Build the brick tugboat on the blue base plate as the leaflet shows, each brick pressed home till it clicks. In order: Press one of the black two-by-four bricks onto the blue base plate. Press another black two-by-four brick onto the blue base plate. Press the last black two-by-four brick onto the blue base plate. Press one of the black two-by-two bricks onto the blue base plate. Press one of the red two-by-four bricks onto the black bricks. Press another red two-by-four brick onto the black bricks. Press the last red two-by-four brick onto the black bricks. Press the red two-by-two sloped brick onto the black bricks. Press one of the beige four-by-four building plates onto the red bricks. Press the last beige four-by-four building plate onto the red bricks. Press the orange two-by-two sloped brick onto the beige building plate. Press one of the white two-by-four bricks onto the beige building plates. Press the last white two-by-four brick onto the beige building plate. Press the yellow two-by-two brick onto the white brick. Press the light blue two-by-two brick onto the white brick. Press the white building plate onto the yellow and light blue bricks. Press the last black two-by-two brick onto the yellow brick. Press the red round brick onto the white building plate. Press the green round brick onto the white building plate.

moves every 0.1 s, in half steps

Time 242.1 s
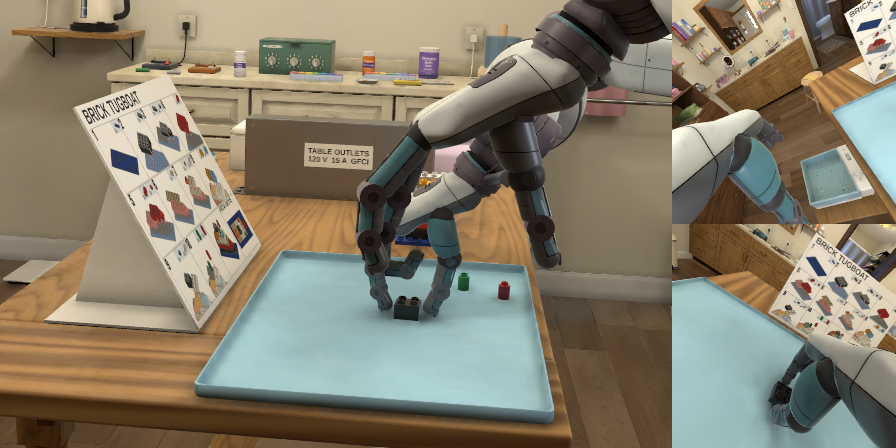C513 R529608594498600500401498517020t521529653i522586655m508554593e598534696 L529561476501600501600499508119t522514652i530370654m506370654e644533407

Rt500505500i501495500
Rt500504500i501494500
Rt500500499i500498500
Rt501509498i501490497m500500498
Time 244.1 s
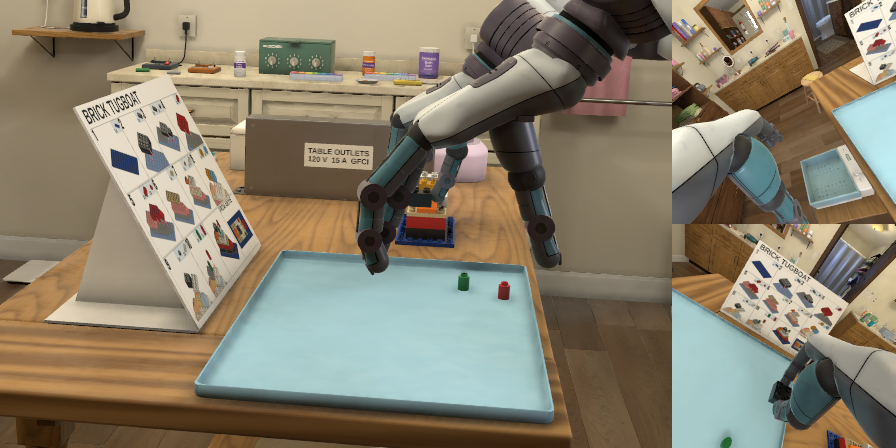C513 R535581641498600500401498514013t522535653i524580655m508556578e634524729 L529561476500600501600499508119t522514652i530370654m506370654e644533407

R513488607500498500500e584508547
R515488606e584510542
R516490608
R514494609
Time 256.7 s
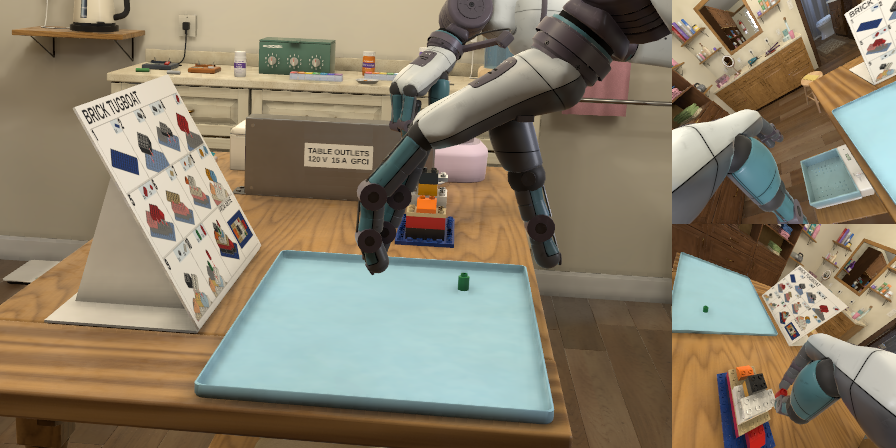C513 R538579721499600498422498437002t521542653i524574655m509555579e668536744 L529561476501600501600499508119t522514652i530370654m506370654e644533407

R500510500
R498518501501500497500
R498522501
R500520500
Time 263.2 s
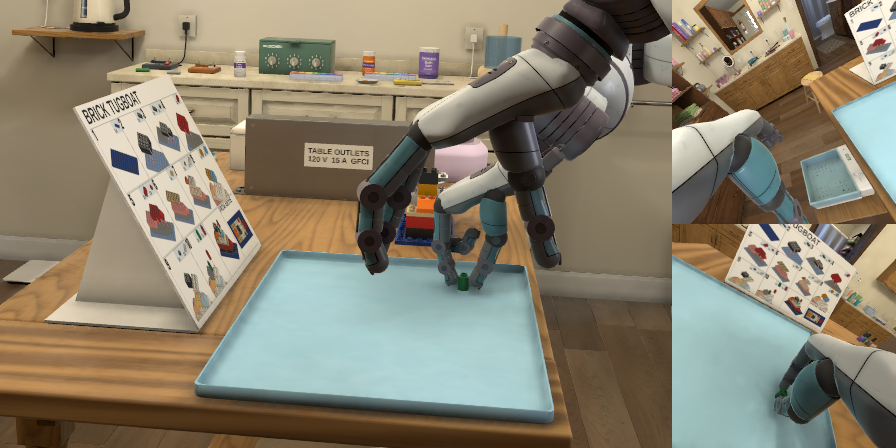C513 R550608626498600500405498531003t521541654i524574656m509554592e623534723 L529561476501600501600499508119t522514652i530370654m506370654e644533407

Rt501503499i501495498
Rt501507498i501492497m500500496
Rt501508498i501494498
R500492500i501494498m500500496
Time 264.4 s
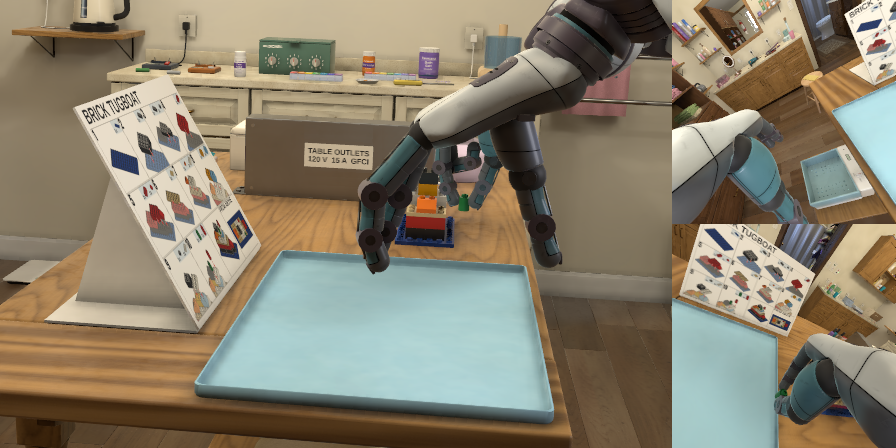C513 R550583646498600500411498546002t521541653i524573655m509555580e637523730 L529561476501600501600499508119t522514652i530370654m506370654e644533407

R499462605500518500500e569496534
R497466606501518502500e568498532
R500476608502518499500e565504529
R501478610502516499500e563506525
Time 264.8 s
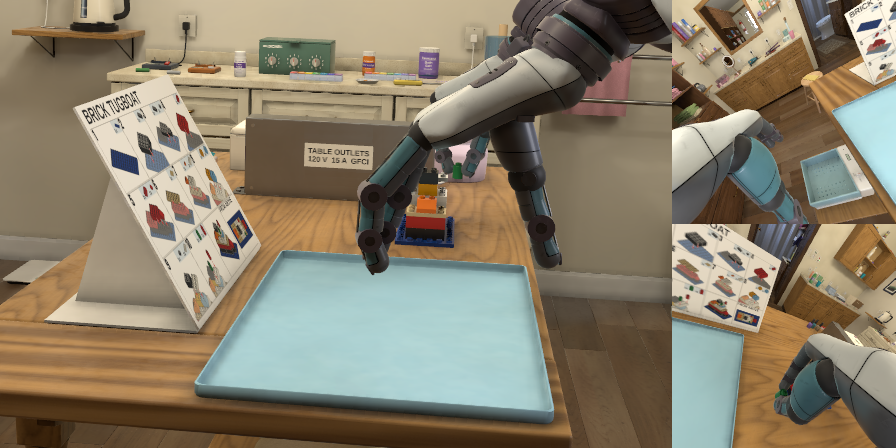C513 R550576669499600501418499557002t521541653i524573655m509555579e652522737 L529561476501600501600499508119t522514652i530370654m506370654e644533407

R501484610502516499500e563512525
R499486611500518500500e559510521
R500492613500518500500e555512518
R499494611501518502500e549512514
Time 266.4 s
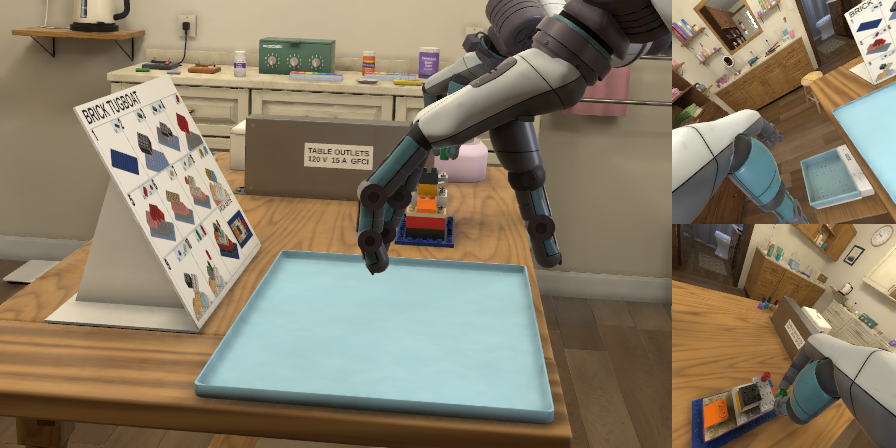C513 R550580720498600501437498578002t521541653i524573655m509555579e675530744 L529561476501600501600499508119t522514652i530370654m506370654e644533407

R498528501
R500526500
R500518500
R500510500
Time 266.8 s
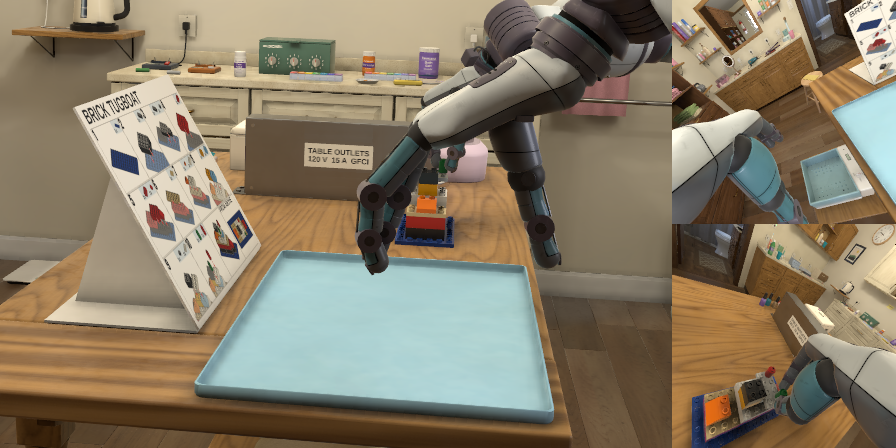C513 R550584720498600501437498578002t521541653i524573655m509555579e675532745 L529561476501600501600499508119t522514652i530370654m506370654e644533407

R500506500
hold
hold
R502504499503500501500
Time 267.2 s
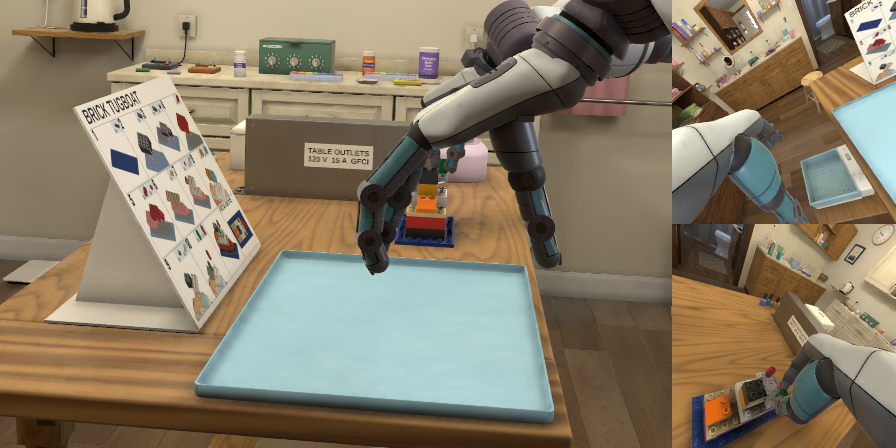C513 R550584720498600502437497578002t521542653i524573655m509555579e675532745 L529561476501600501600499508119t522514652i530370654m506370654e644533407

R503504496504500500500
R503504496504500498500
R500504500
hold
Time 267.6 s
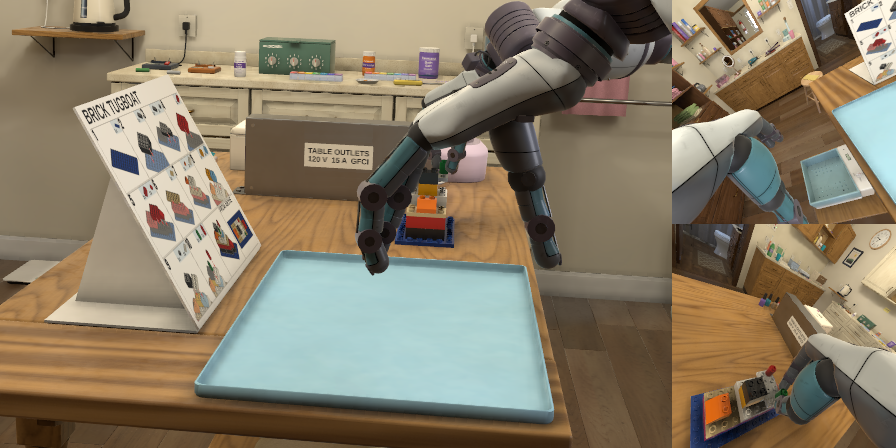C513 R551585720499600504437496578002t521542653i524573655m509555579e675532745 L529561476501600501600499508119t522514652i530370654m506370654e644533407

hold
R500506500
R500508500
R500510500
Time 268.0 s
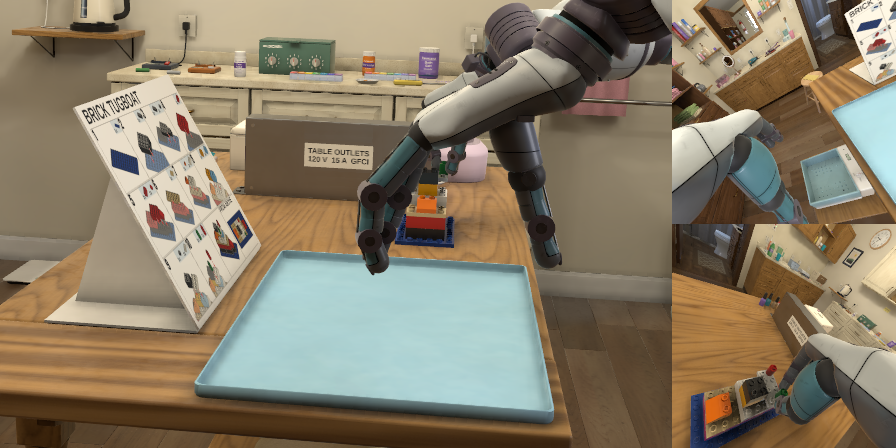C513 R551586720499600504437496578002t521542653i524573655m509555579e675532745 L529561476501600501600499508119t522514652i530370654m506370654e644533407

R500510500
R500510500
R500512500
hold
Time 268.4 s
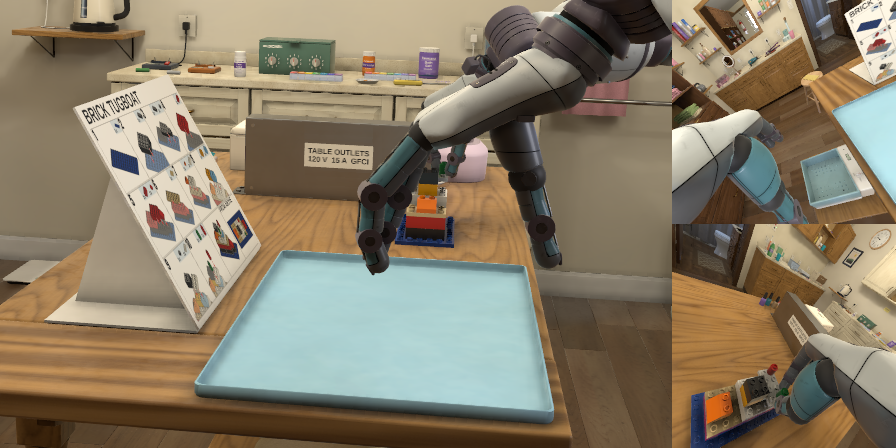C513 R551586719498600504437496578002t521542653i524573655m509555579e674532745 L529561476501600501600499508119t522514652i530370654m506370654e644533407

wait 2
Rt501503499i501497499
R500502500t500499500i500499500
Ri500501500e498494501
R500500500
R500498500t500499500i500501500
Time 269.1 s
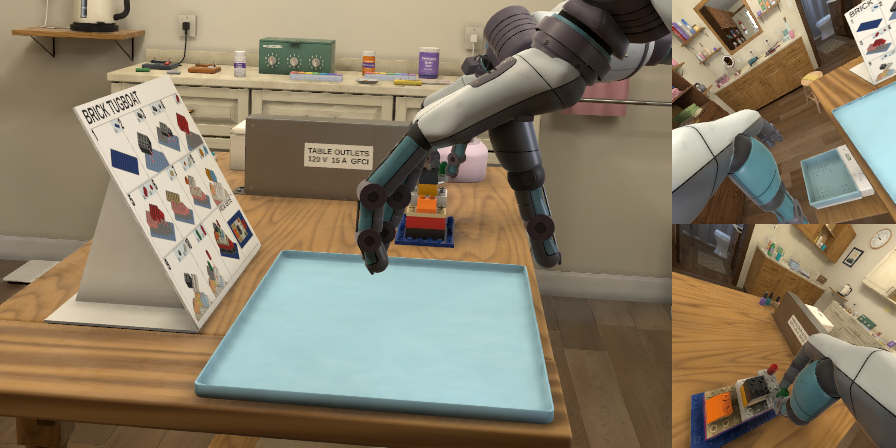C513 R551586719499600504437496578004t521540653i524574655m509555579e674532745 L529561476501600501600499508119t522514652i530370654m506370654e644533407

R500496500t500499500i500501500
R500484500t500495500i499506500m500500501
R500472500500498500500t500492500i498509500m500498504
R503458501500488500500t500492500i498510500m500499508
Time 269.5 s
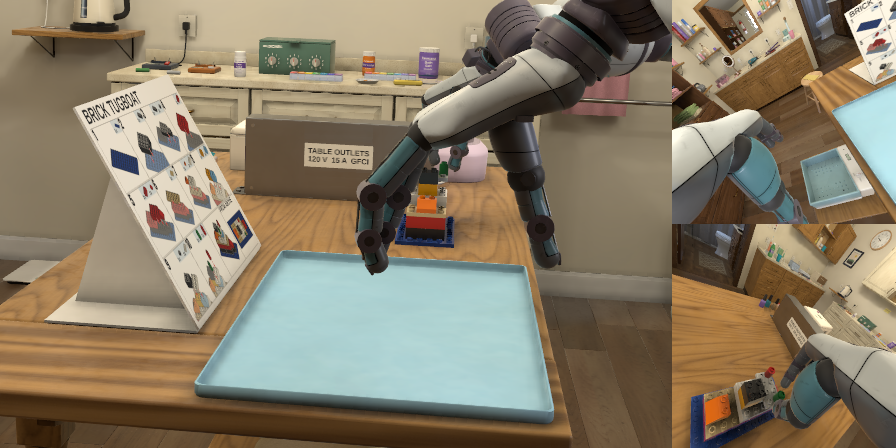C513 R550582719499600504436496577013t521534653i523582655m509553582e675531745 L529561476501600501600499508119t522514652i530370654m506370654e644533407

R505448502500476500500i499506500m500500506
R520444506497462499500m500500504
R535446512497448499500m500500503e577500508
R550456516497442499500t500499500
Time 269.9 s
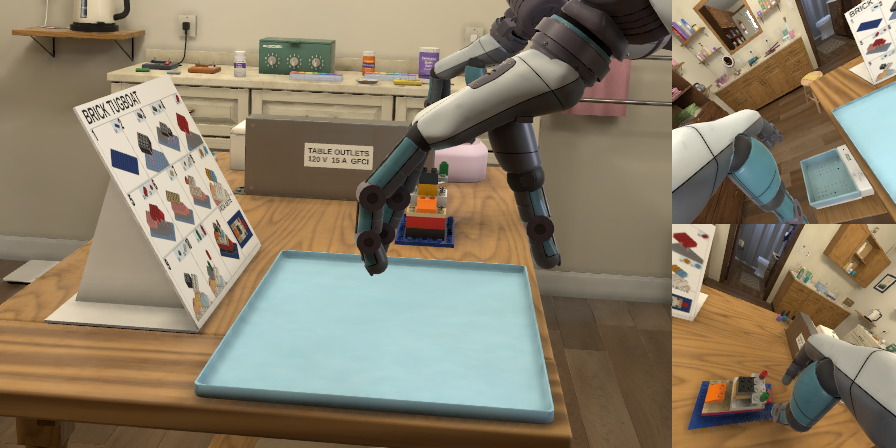C513 R556571721499600503415497553019t521531653i522586655m509553588e685530746 L529561476501600501600499508119t522514652i530370654m506370654e644533407

R558470519496442497500m500500503
R555484518496448497500m500500503
R545494516496456500500
R534504511497468499500m499501502
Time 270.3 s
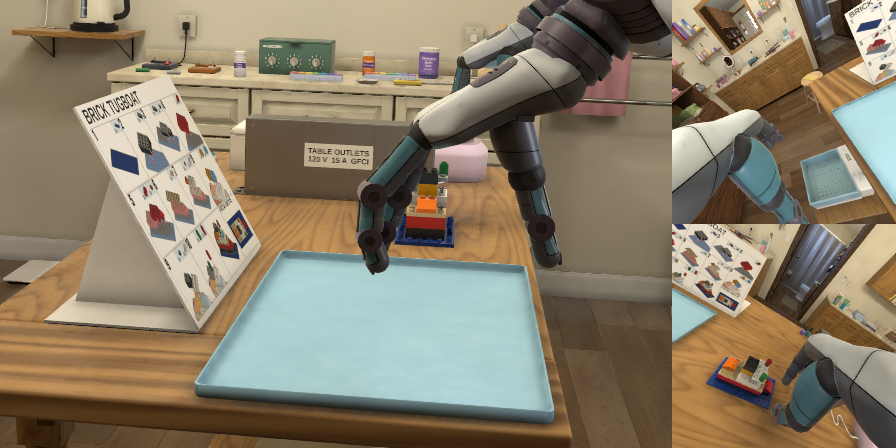C513 R567567725499600501402499519019t521530653i522586655m509553591e702535746 L529561476501600501600499508119t522514652i530370654m506370654e644533407

R521508508497478499500m499501502
R510508502497488499500
R503504501
hold
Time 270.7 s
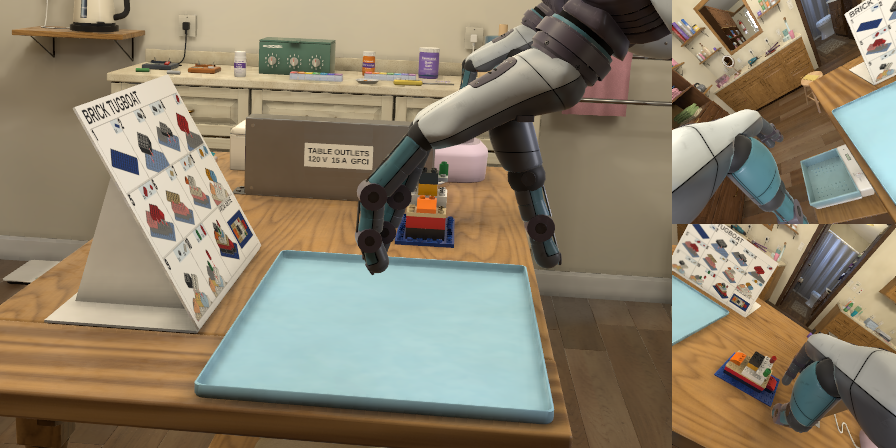C513 R569569725500600500401500511019t521530653i522586655m508554592e705536746 L529561476501600501600499508119t522514652i530370654m506370654e644533407

hold
hold
hold
hold
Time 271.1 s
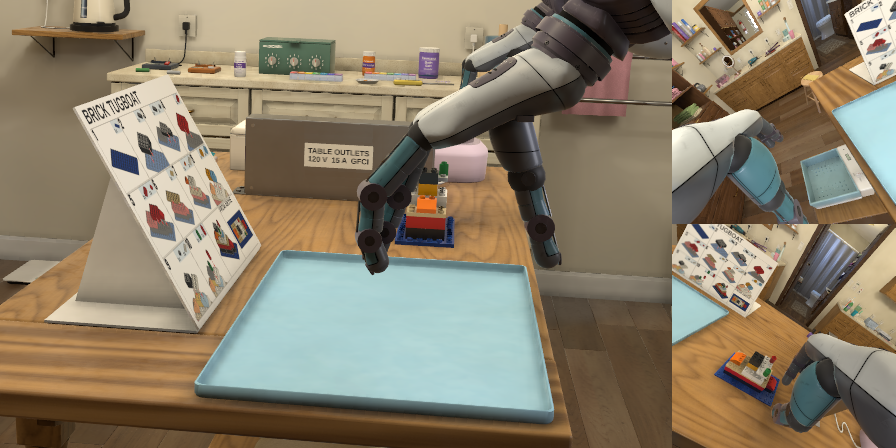C513 R569569725500600500401500512019t521530653i522586655m508554592e705536746 L529561476501600501600499508119t522514652i530370654m506370654e644533407

hold
hold
hold
hold
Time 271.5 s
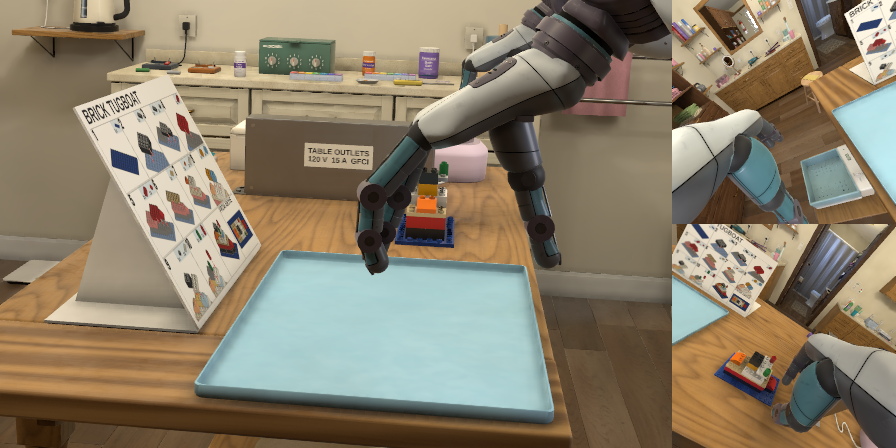C513 R569569725500600500401500512019t521530653i522586655m508554592e705536746 L529561476501600501600499508119t522514652i530370654m506370654e644533407

done
